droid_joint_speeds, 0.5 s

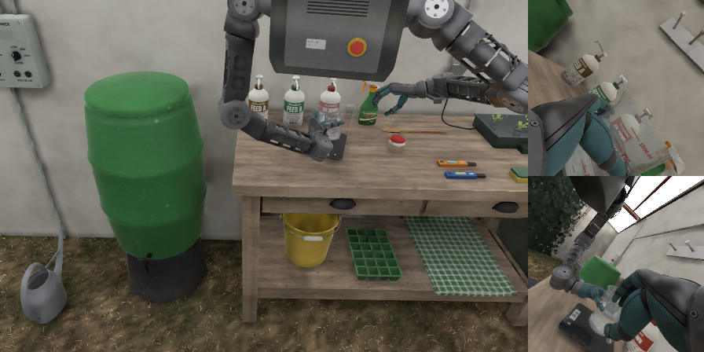R joints -33 58 0 117 123 -60 -96, 280 -216 1096, 2 53 -85, 5 84 53, 40, tips 15 19 124, 22 74 125, 4 74 125, -13 75 122. L joints -8 12 -68 80 78 75 26, 330 -28 1013, 83 -56 3, -56 -83 0, 96, tips 15 14 122, 20 -107 123, 3 -106 125, -13 -105 122. Torso joints 610. Base. Camera -1122 14 1714, 81 12 -57, 17 -99 3

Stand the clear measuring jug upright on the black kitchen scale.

[0.00, 0.00, 0.00, 0.00, 0.00, 0.00, 0.00, 0.58, 0.000, 0.000, 0.000, 0.000, 0.000, 0.000, 0.000, 0.000, 0.000, 0.000, 0.000, 0.000, 0.07, -0.11, 0.01, -0.30, -0.02, 0.02, 0.18, 0.06, 0.000, 0.000, 0.000, 0.000, 0.000, 0.000, 0.000, 0.000, 0.000, 0.000, 0.000, 0.000, -0.001, 0.000, 0.000, 0.000]
